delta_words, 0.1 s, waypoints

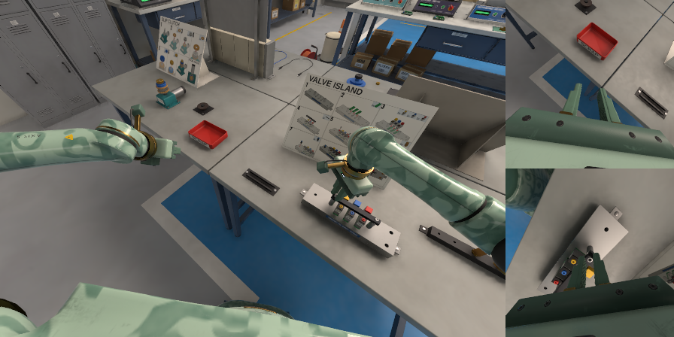R 260 507 300, 0 100 0, -23 0 97, 14. L -252 423 407, 9 77 64, 99 1 -15, 30. Base. Camera 600, 0 78 62, 100 0 0

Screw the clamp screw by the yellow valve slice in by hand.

R up 6 ccw 29 L right 0 ccw 1 B500500500
